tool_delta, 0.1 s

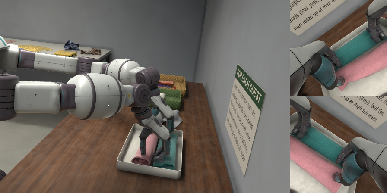R 72 555 923, -18 98 6, 98 19 -9, 31, tips 22 32 153, 30 84 155, 6 84 155. L 103 554 1102, -20 98 -1, -95 -19 24, 32, tips 21 -32 153, 30 -84 155, 6 -84 154. Base. Camera 1402, 3 33 94, 100 -9 0

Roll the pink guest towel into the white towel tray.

R501502498491499500499t500500500i500500500m501501500 L500499498509499500499t500500500i500500500m500500500
